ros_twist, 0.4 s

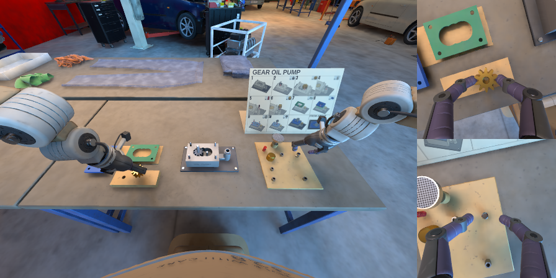R 455 -391 57, 34 -9 -94, -25 -97 0, 44, tips 0 -31 146, 0 30 147. L 353 255 77, 29 -8 -95, -27 -96 0, 31, tips 0 24 146, 0 -24 146. Base. Head 0 48. Camera 107 0 517, 67 0 -75, 0 -100 0

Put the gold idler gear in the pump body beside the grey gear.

right_twist: {linear: {x: -0.001, y: 0.001, z: 0.001}, angular: {x: 0.00, y: 0.00, z: 0.00}}
right_gripper: {position: 0.044}
right_thumb: {thumb_x: 0.000, thumb_y: 0.000, thumb_z: 0.000}
right_index: {index_x: 0.000, index_y: 0.000, index_z: 0.000}
left_twist: {linear: {x: 0.029, y: -0.080, z: 0.149}, angular: {x: 0.01, y: 0.03, z: -0.31}}
left_gripper: {position: 0.015}
left_thumb: {thumb_x: 0.000, thumb_y: -0.012, thumb_z: -0.004}
left_index: {index_x: 0.000, index_y: 0.017, index_z: -0.005}
cmd_vel: {linear: {x: 0.000, y: 0.000}, angular: {z: 0.000}}
head: {pan: 0.00, tilt: 0.00}
